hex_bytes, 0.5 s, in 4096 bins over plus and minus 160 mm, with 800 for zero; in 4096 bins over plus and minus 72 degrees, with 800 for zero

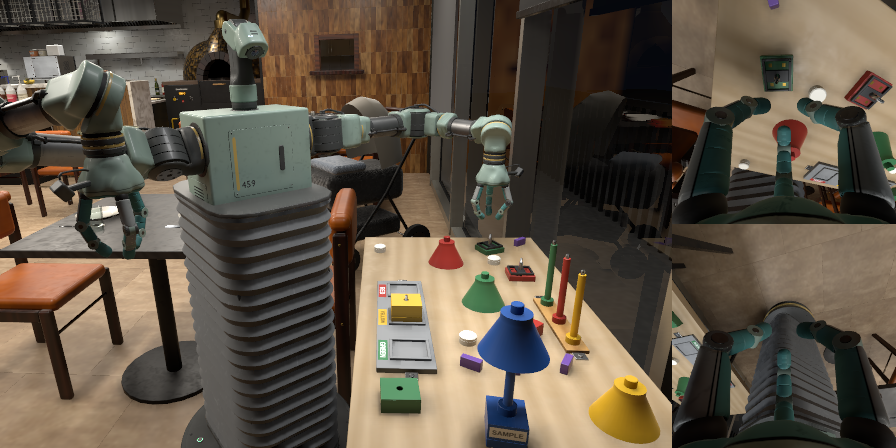R -352 270 717, 0 100 0, -67 0 74, 33, tips 0 -25 147, 21 13 147, -21 12 147. L 439 433 1337, -1 100 0, 74 0 -67, 36, tips 0 26 147, 22 -13 147, -22 -13 147. Base. Camera 559, -1 32 95, 100 3 0

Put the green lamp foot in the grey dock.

800800800800800800C3F80080080080080080080080080087D7FF971800800800BF9800800800800800800800800800800800800
